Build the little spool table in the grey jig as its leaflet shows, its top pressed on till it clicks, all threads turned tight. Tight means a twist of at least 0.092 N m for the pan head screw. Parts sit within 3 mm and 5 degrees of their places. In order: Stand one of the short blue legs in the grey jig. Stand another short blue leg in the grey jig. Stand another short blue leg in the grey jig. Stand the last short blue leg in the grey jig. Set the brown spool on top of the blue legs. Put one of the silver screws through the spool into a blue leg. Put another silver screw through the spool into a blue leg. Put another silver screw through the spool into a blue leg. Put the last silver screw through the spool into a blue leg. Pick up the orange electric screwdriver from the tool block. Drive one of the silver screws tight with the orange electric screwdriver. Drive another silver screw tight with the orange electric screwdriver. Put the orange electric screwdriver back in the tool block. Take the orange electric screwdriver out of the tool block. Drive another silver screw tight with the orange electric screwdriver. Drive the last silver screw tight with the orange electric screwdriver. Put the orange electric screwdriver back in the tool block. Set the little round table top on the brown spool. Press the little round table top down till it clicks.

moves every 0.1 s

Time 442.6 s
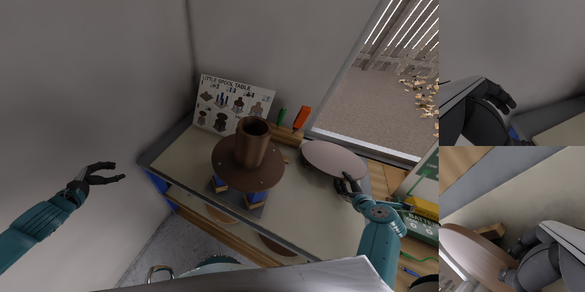C548 R630633330514489598502599511007t517537623i521558624m505559623e572612228 L404615323552557564578500437057t515489624i521417625m504417625e379579208 E494548

R500474499511500498500e511495482
R499472499511500499500e512494482
R500468500510500499500e516493482
R500463500508500499500e518492483
R499453500505500499500e514494491
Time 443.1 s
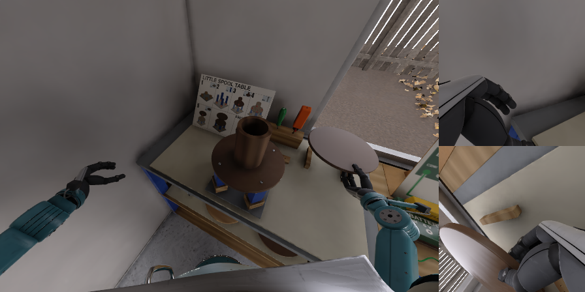C548 R630619330514474596504597525006t516537623i519558623m505559623e579609220 L404615323552557564578500437057t515489624i521417625m504417625e379579208 E494548

R499445500e510497500
R499441501e509499508
R498442501502499500500e510500513
R495442501502496500500e511500519
R492442501502494500500e514499523
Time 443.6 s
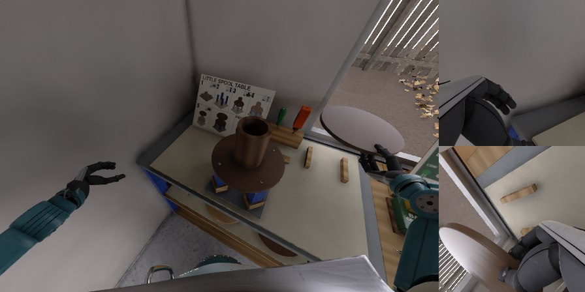C548 R629588330512473595503596527007t516537623i519558623m505559623e585608224 L404615323551557564578500437057t515489624i521417625m504417625e379579208 E494548

R487443500502491500500e522494519
R481446500502488500500t504538477m500493497e530489514
R476452500503485500500e531486511
R473457501503482500500
R472465501502481500500
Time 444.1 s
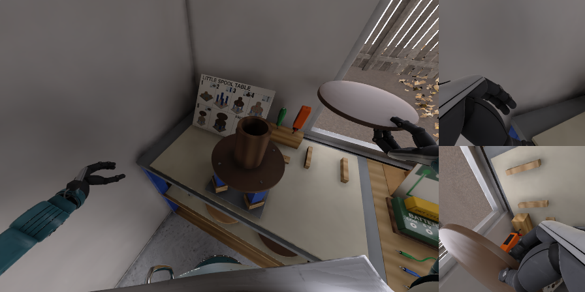C548 R617561330490472595496596528007t516537623i519558623m505559623e600601232 L404615323552557564578500437057t515489624i521417625m504417625e379579208 E494548

R472471501502482500500
R472478501502482500500
R471483501502481501500
R470487501502481501500
R471491501503481501500
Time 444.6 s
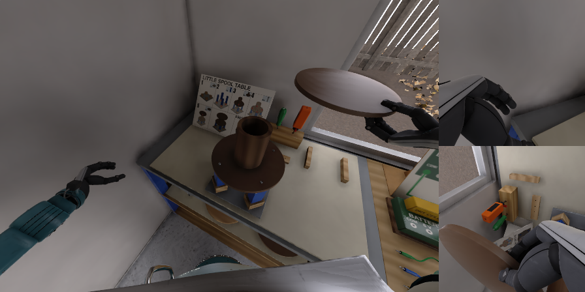C548 R601551330459471586487596525007t515537623i519558623m505559623e610595239 L404615323551557564578500437057t515489624i521417625m504417625e379579208 E494548

R471494501503481501500e507493505
R470497501502481501500
R470499501501481501500
R470500502501481501500
R469501502502481501500
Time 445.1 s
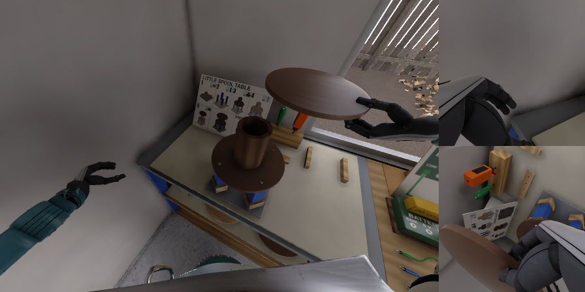C548 R584549330432470567478595520007t515537623i519558623m505559623e613591243 L404615323551558564578500437057t515489624i521417625m504417625e379579208 E494548

R469502502502481501500m500493498
R470502502502481501500
R470503502501481502500
R469504502501481502500
R469505502501481501500
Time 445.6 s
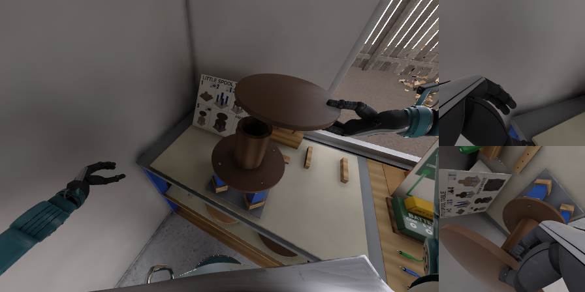C548 R567551330413469539471595512007t515537623i519558624m504559623e614588253 L404615323551558564578500437057t515489624i521417625m504417625e379579208 E494548

R469507502501482501500t506538476e492500523
R470509502501483502500
R477513502501487502500
R487515501501492501500
R494510500
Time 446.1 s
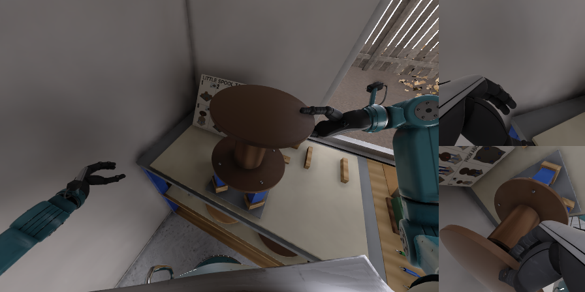C548 R554557330406469514469595505007t515537623i519558624m504559623e611589261 L404615323551557564578500437057t515489624i521417625m504417625e379579208 E494548

hold
R500499500500500502500
hold
R500499500
R500501500
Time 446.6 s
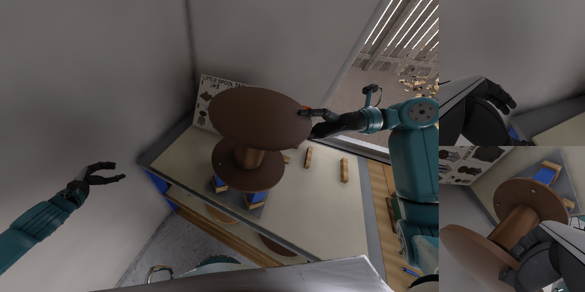C548 R553558330406468514469595504007t515537623i519558624m504559623e610589261 L404615323552557564578500437057t515489624i521417625m504417625e379579208 E494548

R500505500501500499500
R500508501501500498500
R500508501501500498500
R500508501500500499500
R500508500500500500500
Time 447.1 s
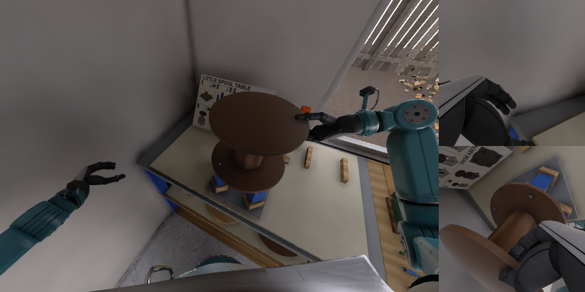C548 R553562331405472513473596505007t515537623i519558624m504559623e610589261 L404615323552557564578500437057t515489624i521417625m504417625e379579208 E494548

R500508500
R500508500t505539476i500479491m500494499
R500508500
R500508499
R500506500t506538476i492486494m500488495
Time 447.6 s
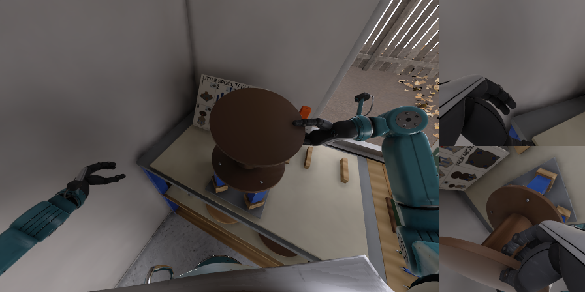C548 R554567331405473513473596505006t514538622i530555623m504563625e610591259 L404615323552557564578500437057t515489624i521417625m504417625e379579208 E494548

hold
hold
Rt509536477i495480491
Ri496478490
hold
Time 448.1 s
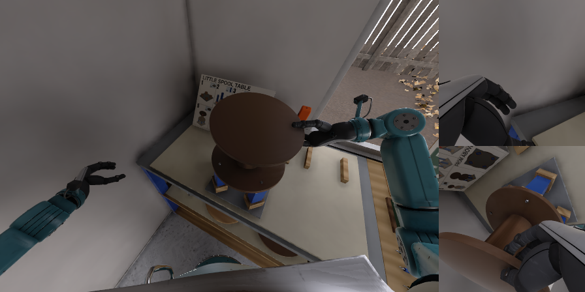C548 R554568331405472513473596505007t514539622i528558624m503563625e609591258 L404615323552557564578500437057t515489624i521417625m504417625e379579208 E494548

Rt509537477i492481492
R500498500i493480491
R500494500
R500490499i493478490m501487495
R500488499
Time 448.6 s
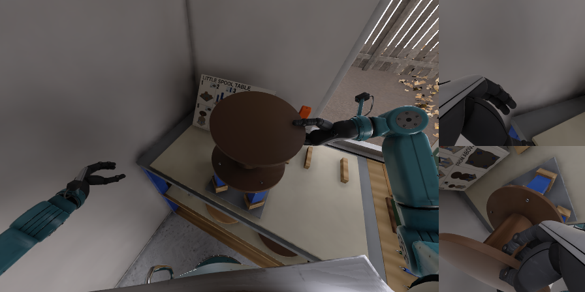C548 R554566331405473513473596505007t515539622i528559624m504564625e610590259 L404615323552557564578500437057t515489624i521417625m504417625e379579208 E494548

R500488500
R500489500t509536477i502475489
R501491499i504473488m501490495
Ri504472487m501493496
Rt500535478m500496498
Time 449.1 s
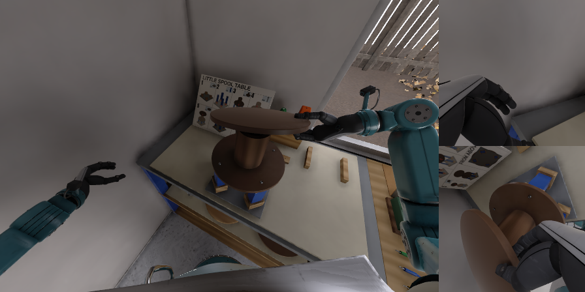C548 R554562330405473513473596505005t524540622i521562625m504557623e611588261 L404615323552557564578500437057t515489624i521417625m504417625e379579208 E494548

R500499501
hold
R500500500501501501500t498535477
R499501500504501501500
R499503499507500501500
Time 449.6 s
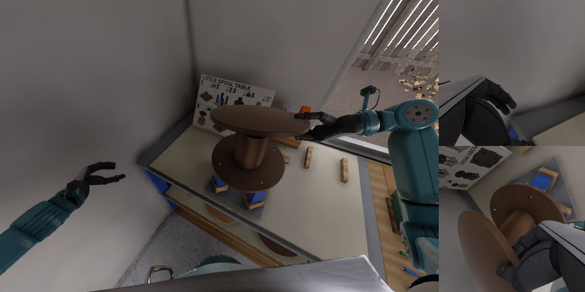C548 R553562330405473513474596507005t523540622i520562625m503557623e611589260 L404615323552557564578500437057t515489624i521417625m504417625e379579208 E494548

R500504499509500500500t497535478
R500505499509501500500
R499504499510501500500
R499504498510500500500
R499505498510500500500t497535478m501494498
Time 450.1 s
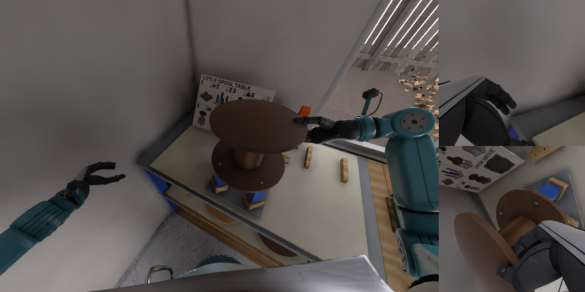C548 R553565329404473508476594523005t521540622i520562625m503558623e609592257 L404615323552557564578500437057t515489624i521417625m504417625e379579208 E494548

R499505498509500500500e492509494
R499504498509501500500e492509495
R499504498510501500500e493508494
R499504498509500501500t497535478e494507494
R500504499508500501500e494506495
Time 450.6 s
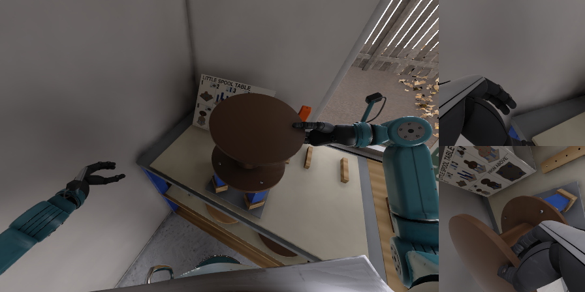C548 R553567328403474504477590538006t520540622i520562625m503559624e606595254 L404615323552557564578500437057t515489624i521417625m504417625e379579208 E494548

Re496504497
hold
Rt497534479
hold
hold
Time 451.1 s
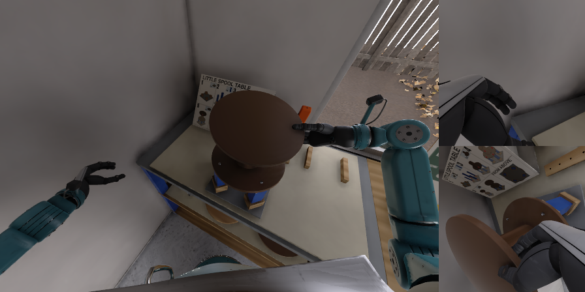C548 R553568328403474503477588541006t519540622i520562625m503559624e605596253 L404615323552557564578500437057t515489624i521417625m504417625e379578208 E494548

R499498500498500501500
R500496500495500501500
R500495501493500501500t496534479m501492497
R500495501493500501500
R500495501493499501500
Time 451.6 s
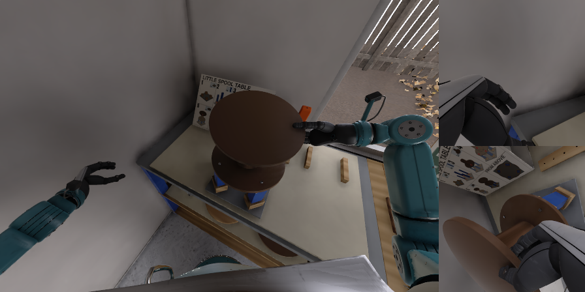C548 R553566328403474505477592533006t517540622i520562625m503561624e607594255 L404615323552557564578500437057t515489624i521417625m504417625e379578208 E494548

R500495501494499501500
R500497501495500501500
R500500500497500502500
R499502500
R499503500500500501500
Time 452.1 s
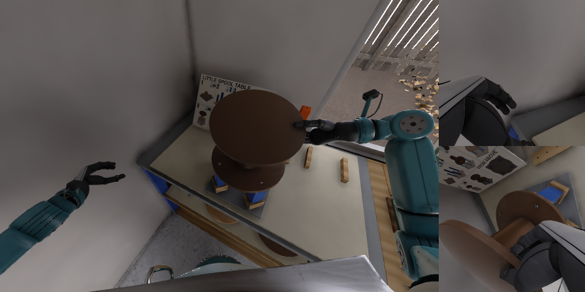C548 R553566329404474506476594525007t516540622i520562625m504562625e609592257 L404615323552557564578500437057t515489624i521417625m504417625e379578208 E494548

R499504500
R499504500
hold
hold
hold
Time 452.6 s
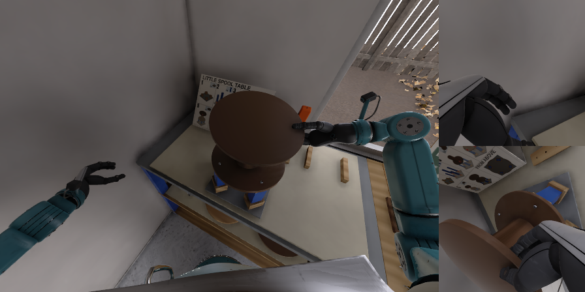C548 R553567329404474506477594525006t516540622i520562625m504561625e608593256 L404615323551557564578500437057t515489624i521417625m504417625e379578208 E494548

R500500501500500500500t498518491i500486495m501494498
Rt499500500i500499500m500499500
Rt500499500i500501500m500501500
Rt500499500i500502500m500502500
Rt499500499i500501499m500504500
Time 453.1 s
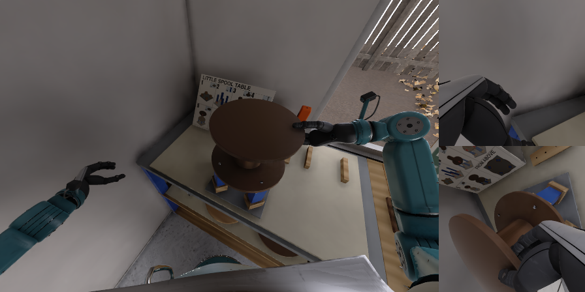C548 R553567329403475506477594525012t516537623i520565625m504563625e608593256 L404615323552557564578500437057t515489624i521417625m504417625e379578208 E494548

Rt499498499i500501499m500504500
Rt499487501i500507500m500509500
Rt499486501i501510500
Rt500488502i501509500m500505500
Ri501502500
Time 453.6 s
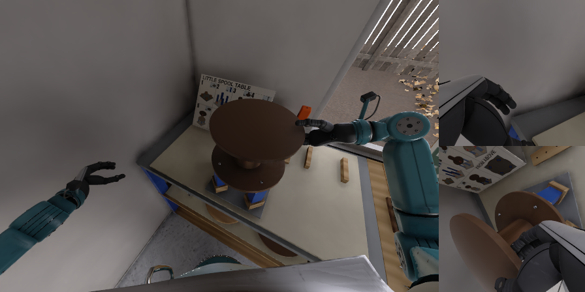C548 R553567329404474506477594525034t515524624i521575625m504572625e608593256 L404615323552557564578500437057t515489624i521417625m504417625e379578208 E494548

Ri500497500
hold
hold
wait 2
R500501499
hold
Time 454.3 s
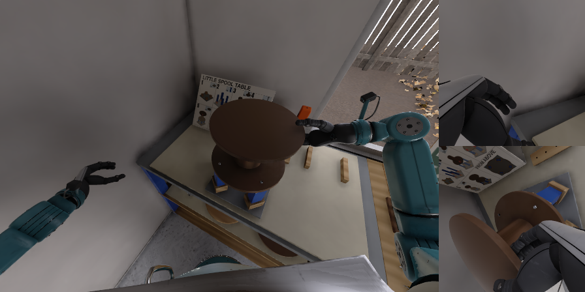C548 R553567329404474506477594525034t515522624i521571625m504572625e608593256 L404615323552557564578500437057t515489624i521417625m504417625e379578208 E494548

hold
hold
R510500499
R521500497e504497496
R529499495e506496494
R531496495500500499500t500502500i500498500m500498500e509493495
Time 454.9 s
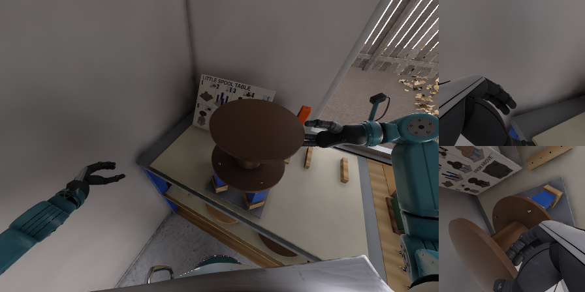C548 R560568328404474506477594525034t515522624i521571625m504572625e610592254 L404615323552557564578500437057t515489624i521417625m504417625e379579208 E494548

R526482496501499498500t500504500i500496500m500496500
R516467498504498497500
R500458502510495492500t500504500i500496500m500496500
R486458504515492486500t500503500i500496500m500496500
R480462505517491483500t500503500i500496500m500496500
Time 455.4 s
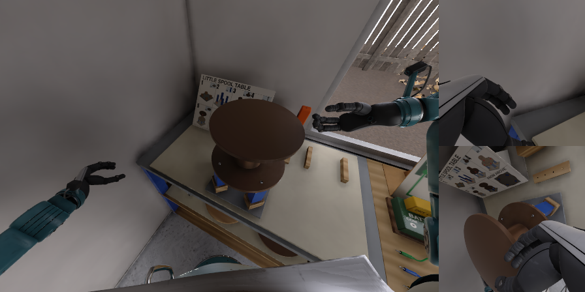C548 R565552327401486497486592536024t515527624i521566625m504566625e617581262 L404615323551557564578500437057t515489624i521417625m504417625e379579208 E494548

R478467504518491483500t500503500i500496500m500496500
R478472504519490483500t500503500i500496500m500496500
R478477504519490483500t500504500i500496500m500496500e496475530
R477482504518491484500i500496500m500496500
R476486504518491484500t500504500i500496500m500496500e494476524
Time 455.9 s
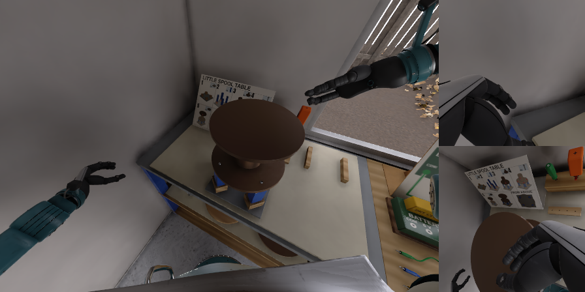C548 R553539328404522480504577564013t516532624i521560625m504560625e617565278 L404615323551558564578500437057t515489624i521417625m504417625e379579208 E494548

R477491504518490483500t499504500i500496500m500496500e497475519
R477495503519490483500i500496500m500496500
R477499503519491484500t500504500i500496500m500496500
R476501503518491484500t500504500i500496500m500496500
R476504502518491483500t500504500i500495500m500496500e491485514
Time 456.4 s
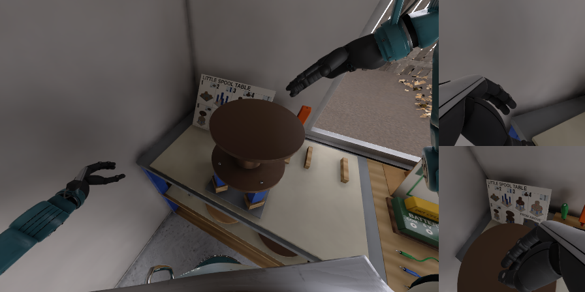C548 R541538330421557478510548587002t515537624i521554625m504554625e613556289 L404615323551557564578500437057t515489624i521417625m504417625e379579208 E494548

R476507502518490483500t500504500m500496500e493485511
R476512502518490483500t500504500
R475515502518490484500t500502500m500501500
R476519501518491484500t501511496i499492497m500497498
R477523501518491484500t503525489i498482492m501492496
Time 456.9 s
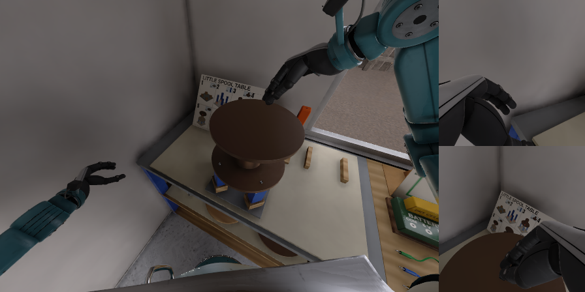C548 R530547331446584490503514599000t515541624i521551626m504551625e607552295 L404616323551558564578500437057t515489624i521417625m504417625e379579208 E494548

R483526500514493488500t504530485i498479490m501489495
R489528500508496493500t503521491i498484493m501494498
R495526500503498497500t502511495i499491496m500497499
R499522500501499499500t501503498i499496498m499500500
R500513500t500499500i499500500m499501501
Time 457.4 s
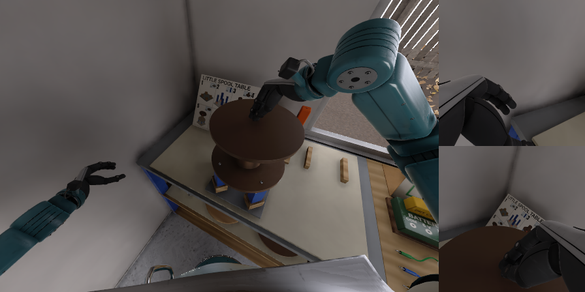C548 R525560332458591499497500600000t514543623i523550625m504549624e605558294 L404615323552557564578500437057t515489624i521417625m504417625e379579208 E494548

hold
Rt500500499
Rt500501499
hold
R500501500
R500504500m500500499
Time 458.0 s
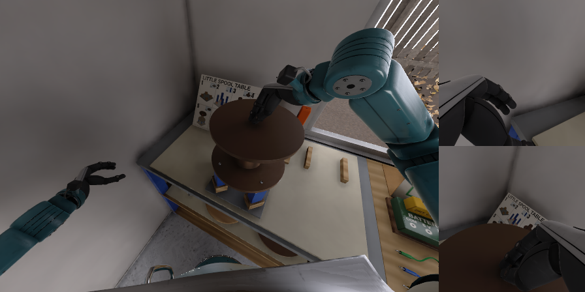C548 R525561332458591499497500600000t514541623i522551626m504550625e606558294 L404615323552557564578500437057t515489624i521417625m504417625e379579208 E494548

R500507500
R500507500i499498499
R501509500t501502500m500500501
R501511499
R501513499m500501502
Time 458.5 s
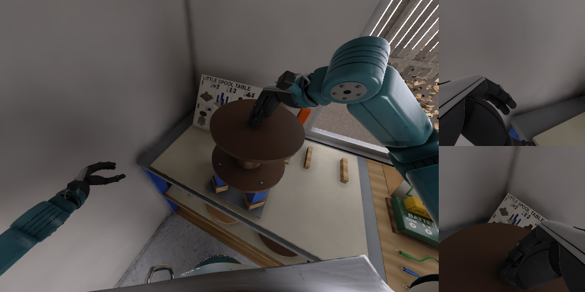C548 R525563333457590500497498600000t515541624i521550625m504547622e607560293 L404616323552557564578500437057t515489624i521417625m504417625e380579208 E494548

R500515498
R500515498t500503499
R501516497
R501517497t502518493i499488495m500499501
R501518498t504533483i498478489m500494499
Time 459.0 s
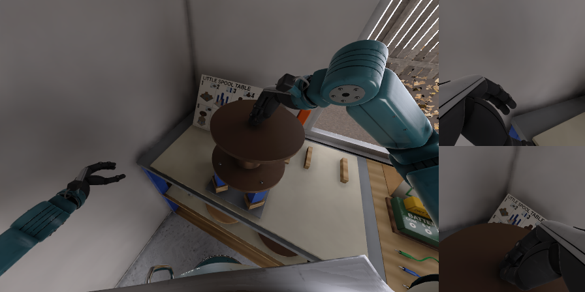C548 R525564333457590501497498600000t515542623i523549625m504546621e607560293 L404616323552557564578500437057t515489624i521417625m504417625e380579208 E494548

Rt506540475i496473484m501491496
R501517497t506538476
Rt507535478m501493498
hold
hold
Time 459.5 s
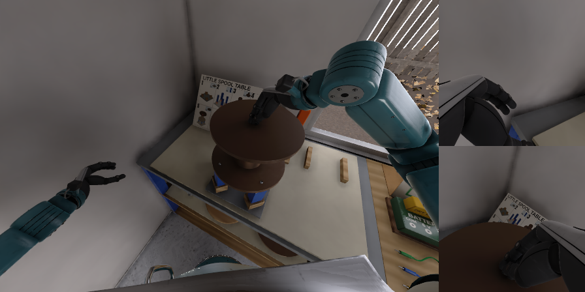C548 R525564333457590500497498600000t516548622i522550625m506544619e607560293 L404616323552557564578500437057t515489624i521417625m504417625e379579208 E494548

R500499499
R500495497497500499500
R500484497m499493497
R502473497t505533479m499494497
R509467499500503502500t503519490i497485492m499502501
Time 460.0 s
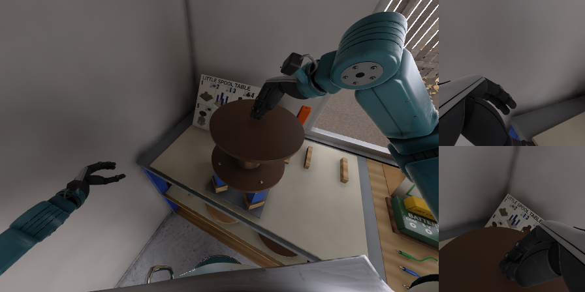C548 R525556332458591498497501600000t515547622i522550625m505543620e605557295 L404615323552557564578500437057t515489624i521417625m504417625e379579208 E494548

R519467501500506505500t500489501i499509500m499522505
R533470502501509509500t500469503i500529501m500531505
R544474502503512512500t500466503i499527501m499533504
R550482501504514514500i498522500
R551489502503514514500
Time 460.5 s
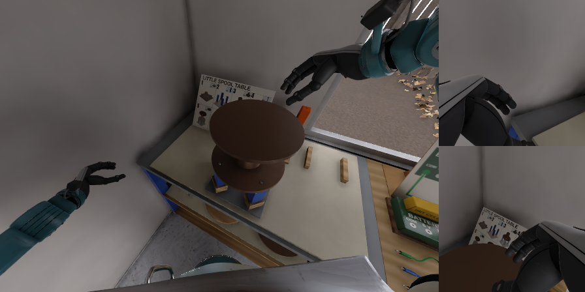C548 R545543333442581512518498598047t515516624i522578626m504579625e618553284 L404615323552557564578500437057t515489624i521417625m504417625e379579208 E494548

R542496501503512511500
R530501501502509508500t500498500e528488453
R524503501502507507500e524479452
R520502501502506506500e512498470
R524503501502507507500e495538491
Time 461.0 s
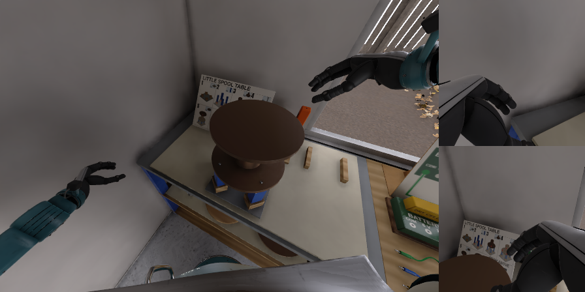C548 R560542334434571524532498595052t515513624i521580626m504580625e631548261 L404615323552557564578500437057t515489624i521417625m504417625e379579208 E494548

R534509502502510510500e485563494
R541512502502512511500e483560486
R535512500502510509500
R524509500501507506500
R512506501
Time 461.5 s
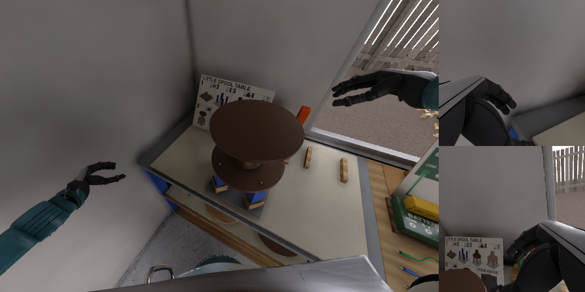C548 R576546335428559538547501588052t515513624i521580626m504580625e624574255 L404616323552557564578500437057t515489624i521417625m504417625e379579208 E494548

hold
hold
hold
hold
hold
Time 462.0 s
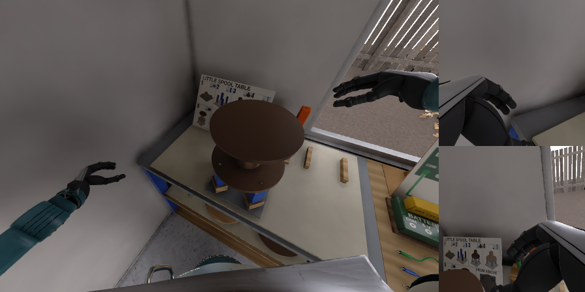C548 R576546335428559537547501588052t515513624i521580626m504580625e624575255 L404616323552557564578500437057t515489624i521417625m504417625e379579208 E494548

hold
hold
hold
